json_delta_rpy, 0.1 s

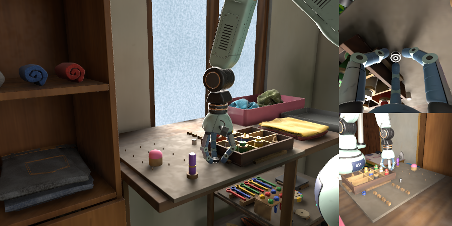R 364 -15 27, 1 0 -100, 99 15 1, 30, tips 0 -23 146, 20 11 147, -19 12 146. Base. Camera 1 731 366, 57 -79 -23, -81 -59 -2

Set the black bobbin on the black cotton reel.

{"arm": {"grip": 0.18, "thumb": {"thumb_x": 0.0, "thumb_y": 4.9, "thumb_z": -0.2}, "index": {"index_x": -4.7, "index_y": -2.2, "index_z": -0.4}, "middle": {"middle_x": 4.3, "middle_y": -2.6, "middle_z": -0.2}}}
